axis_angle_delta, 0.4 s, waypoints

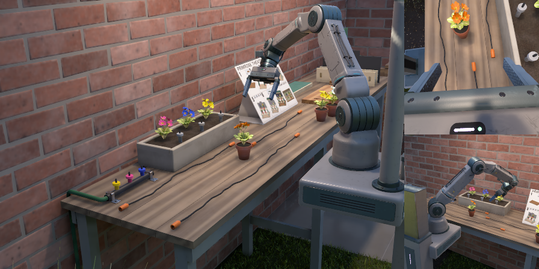R 517 -228 206, 2 64 -77, 100 -4 -1, 110. Base. Camera -313 1516 681, 51 -80 -31, -85 -52 -4

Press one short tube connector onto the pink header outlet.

position: 0.0 0.0 -9.7
base: 0.0 0.0 0.0
